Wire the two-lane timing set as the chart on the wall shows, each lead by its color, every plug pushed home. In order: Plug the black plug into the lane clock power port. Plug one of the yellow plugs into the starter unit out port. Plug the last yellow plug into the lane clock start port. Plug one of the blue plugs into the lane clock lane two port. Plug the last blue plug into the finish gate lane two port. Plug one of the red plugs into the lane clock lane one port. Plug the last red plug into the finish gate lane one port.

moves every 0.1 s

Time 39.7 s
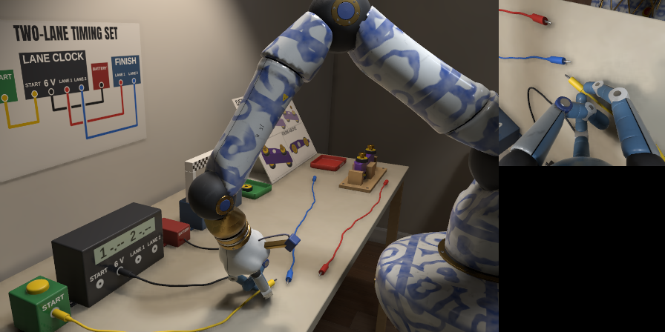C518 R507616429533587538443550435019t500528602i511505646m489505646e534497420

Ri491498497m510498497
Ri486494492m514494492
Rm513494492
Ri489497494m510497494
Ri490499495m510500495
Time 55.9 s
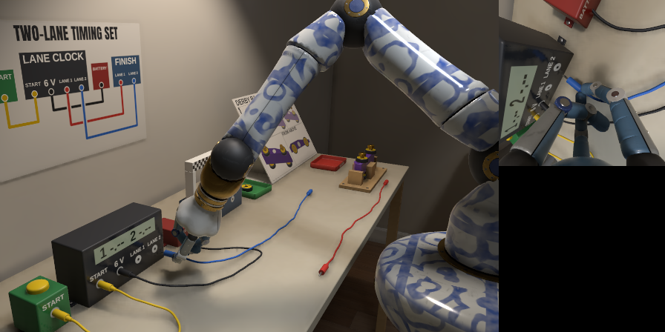C518 R466608446456586525575551457014t500528599i508503645m492503645e548497449

hold
hold
R495501505500503500500
R491501508500505500500
R491501507501504500500
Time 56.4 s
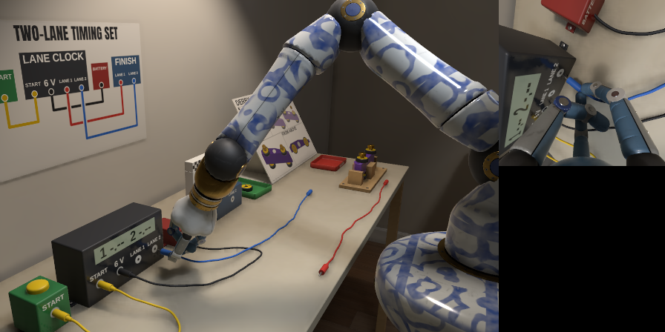C518 R463609448457586527573551454014t500528599i508503645m492503645e546498449

R496500503
R497499502
R497499502
R497500502
R497500501
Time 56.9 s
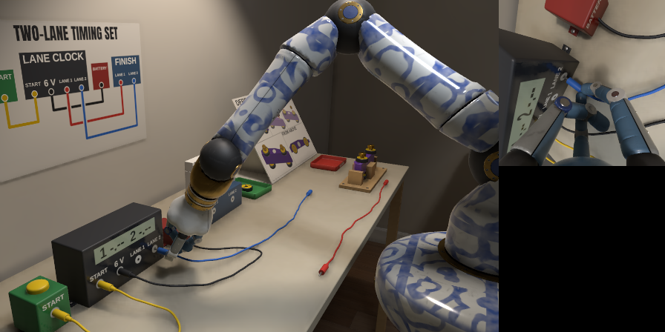C518 R462609449457586528573551454014t500528599i508503645m492503645e545499449

hold
R498499502
hold
hold
hold
hold
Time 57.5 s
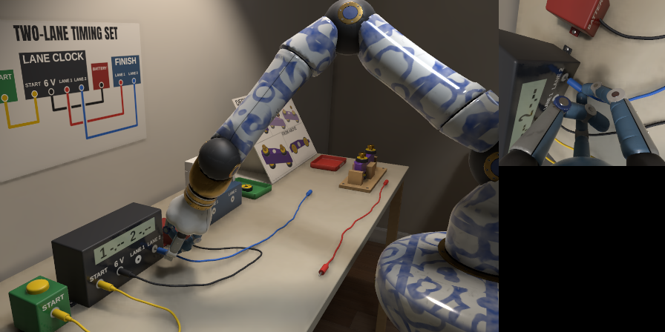C518 R462609450457586528573551454015t500528599i508504645m492504645e545499449

R496499502499500501500
R494497503
R493497504
R493498504
R493498505
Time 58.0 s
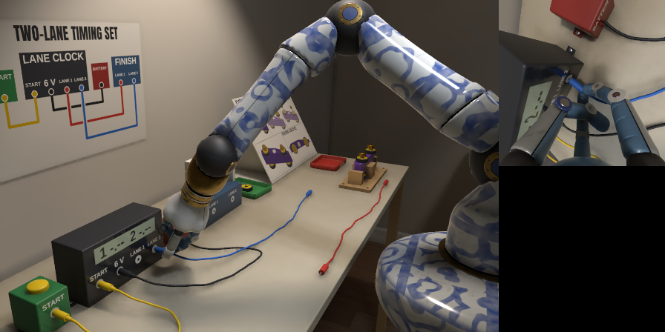C518 R460608450457586527572551454017t500528599i508506646m492507646e545500450

R493499505
R493499505t500500501i490493494m510493494
R492499505m509491494
R492500505t500500502i490491494
R493500504t500500502
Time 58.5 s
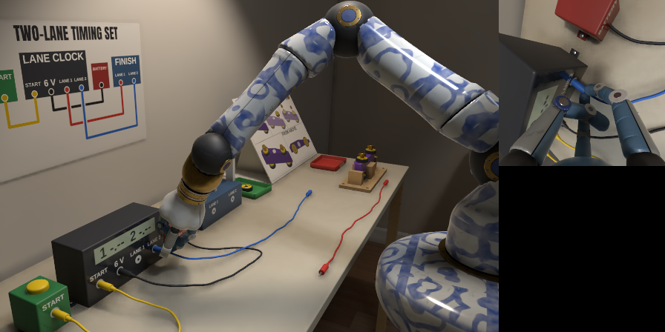C518 R458607452457586527573551453019t500528600i508509646m493510646e545501450

R493499504
R492499504
hold
R493500504
hold
hold
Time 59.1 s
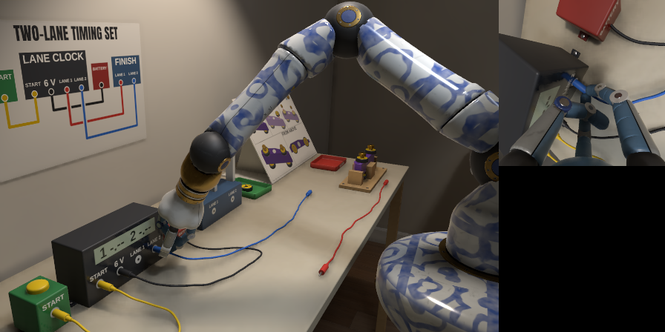C518 R458607452457586527573550453021t500528602i508511646m493512646e544501450

R499502501
R504504499
R505504498
R504502498
Ri491496495m509496495
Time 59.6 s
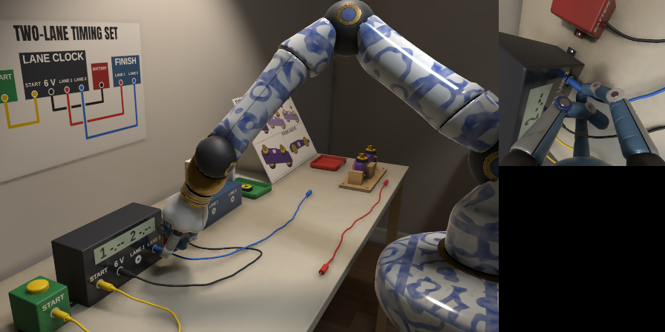C518 R459608451456586527572551454014t500528602i508502645m492503645e545500449

Rt500500498
R501499500t500499497i492497496m509499496
Ri492496496
Ri506504500m494504500
R500500500i506504500m494503500
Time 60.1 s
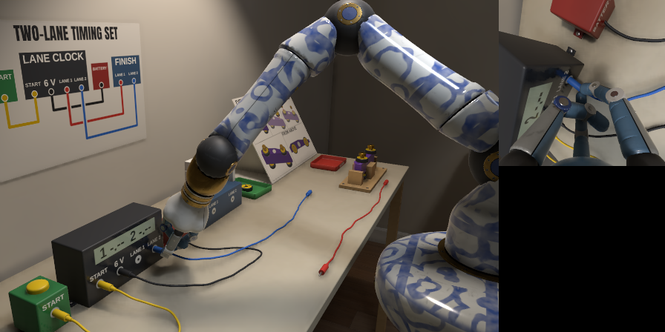C518 R460608451456586527572551454014t500527599i508502644m492504644e545500449

Rt500500501i505505500m494503500
Ri505504501m494503501
Rt500501502i501502501m499501501
Rt500501502i500501502m501501502
hold
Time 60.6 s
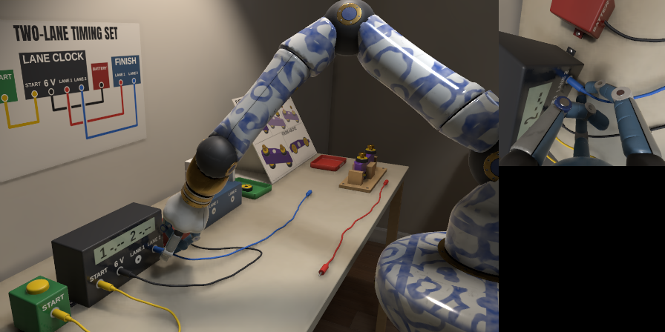C518 R460608451456586527572551454023t500528601i513507646m486507646e545500449

Rt500500498
Ri499500500
Ri499500500
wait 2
R510489498500505500500t500500501
R521479499500511499500
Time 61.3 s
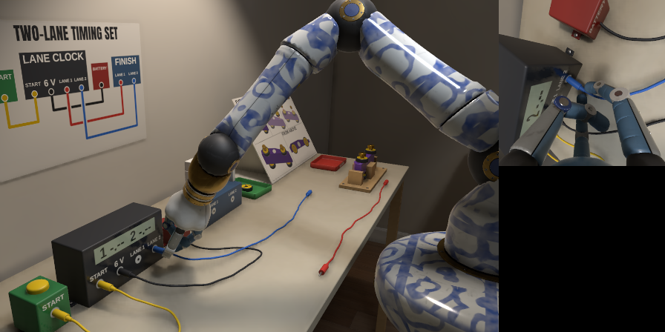C518 R462605450458586529570551450021t500528600i512507646m488507647e546498449

R533478512499517498500t500500502
R541484528498521497500t500500502
R542491540498521497500t500500502e524485509
R540497545498520497500
R539501548498519498500t500500498
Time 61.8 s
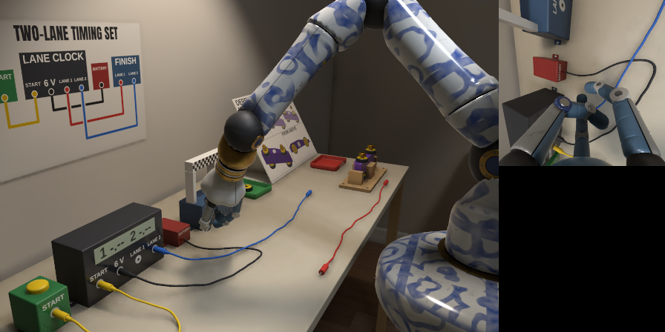C518 R483600468473588538550547427021t500528602i512507646m488507647e557488450

R539501548499519498500
R539500548499519499500
R538500548500519499500
R539501548500519499500
R538501548500519499500t500500501e516501512
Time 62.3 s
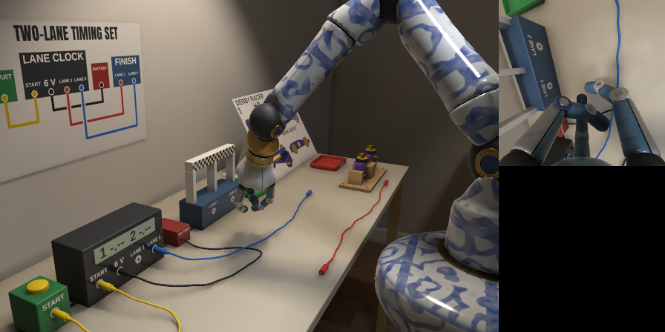C518 R504600493488589544523546414021t500528600i512507646m488507647e567486455

R538500548501519500500e516503513
R538501547501519500500t500500502
R538501547501519499500t500500502
R538501547502519499500
R538501547503519499500t500500498
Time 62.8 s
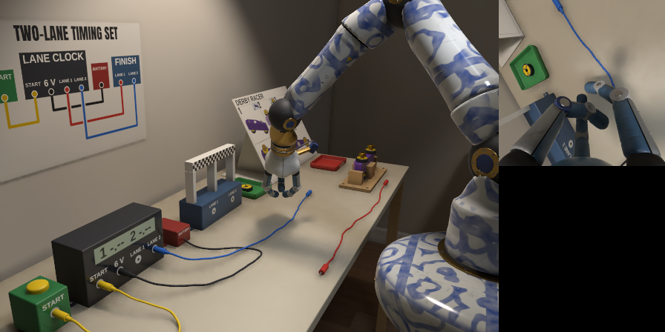C518 R526601518504588547492547412021t500528602i512507646m488507647e574488461

R537501546503519499500
R533506542502518499500
R527511536502518500500
R519515526502516500500
R512516518501512499500t500500501
